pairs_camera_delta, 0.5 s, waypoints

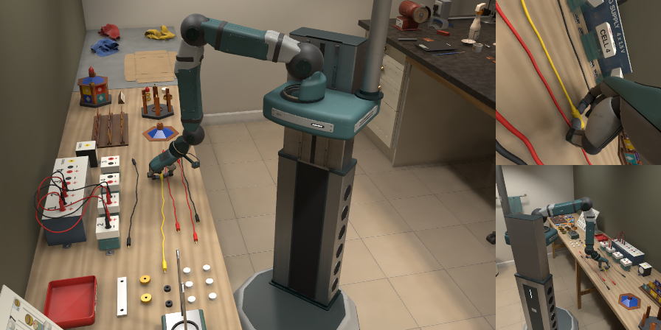R -318 47 1791, -15 59 79, -95 15 -29, 2, tips 17 33 107, 19 57 107, 7 44 74. Base. Camera 947, 1 -86 -50

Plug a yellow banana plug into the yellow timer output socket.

position x=+2 y=+4 z=+3 rotation rx=+0.1 ry=+0.1 rz=-0.4 grip=-2 thumb thumb_x=+4 thumb_y=+24 thumb_z=-15 index index_x=+5 index_y=-22 index_z=-15 middle middle_x=+0 middle_y=+0 middle_z=-6 | base forward=+0 left=+0 turn_left=+0.0
